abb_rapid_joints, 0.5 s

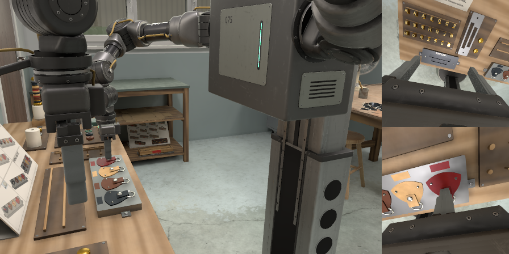R joints 88 57 -121 113 -60 -13 -34, 408 -391 36, 0 0 -100, -4 -100 0, 0. L joints 116 31 -115 101 -75 20 158, 534 250 273, 0 0 -100, 0 -100 0, 110. Torso joints 734. Base. Camera 539 655 450, -38 -88 -29, -92 39 1
T_ROB_R: MoveAbsJ [88.1,56.7,-120.5,113.5,-60.4,-13.2,-34.0], vmax, fine, tool0;
T_ROB_R: g_MoveTo 0.0;
T_ROB_L: MoveAbsJ [116.5,30.5,-115.4,101.0,-74.6,20.1,158.1], vmax, fine, tool0;
T_ROB_L: g_MoveTo 110.0;
Set_torso [733.7];
Set_base [0.0,0.0,0.0];

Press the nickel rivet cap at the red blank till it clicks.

T_ROB_R: MoveAbsJ [88.4,57.0,-120.5,113.5,-60.7,-12.8,-34.2], vmax, fine, tool0;
T_ROB_R: g_MoveTo 0.5;
T_ROB_L: MoveAbsJ [116.5,30.3,-115.4,100.7,-74.7,20.3,158.0], vmax, fine, tool0;
